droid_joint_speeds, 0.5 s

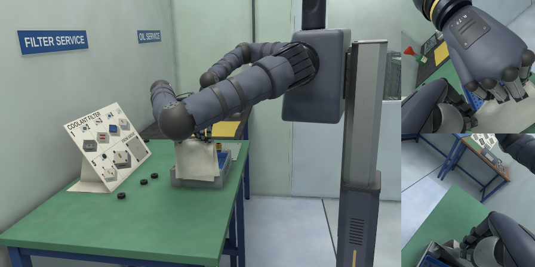R joints 92 18 -105 106 102 -39 -21, 387 94 1037, -1 2 -100, -19 98 2, 0, tips 14 40 125, 21 51 126, 4 51 126, -12 48 122, -28 49 109. L joints 63 49 -67 106 91 -64 -29, 487 119 1036, 0 0 -100, -19 98 0, 0, tips 15 -36 126, 19 -51 126, 4 -51 126, -12 -47 122, -27 -49 109. Torso joints 799. Base. Camera -134 1120 1396, 45 -84 -28, -89 -46 -6

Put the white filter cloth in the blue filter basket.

[-0.34, 0.47, 0.04, 0.00, 0.20, 0.05, -0.72, 1.00, 0.000, 0.000, 0.000, 0.000, 0.000, 0.000, 0.000, 0.000, 0.000, 0.000, 0.000, 0.000, 0.000, 0.000, 0.000, 0.03, -0.52, -0.21, -0.34, -0.35, -0.03, 0.23, 1.00, 0.000, 0.000, 0.000, 0.000, 0.000, 0.000, 0.000, 0.000, 0.000, 0.000, 0.000, 0.000, 0.000, 0.000, 0.000, 0.001, 0.000, 0.000, 0.000]
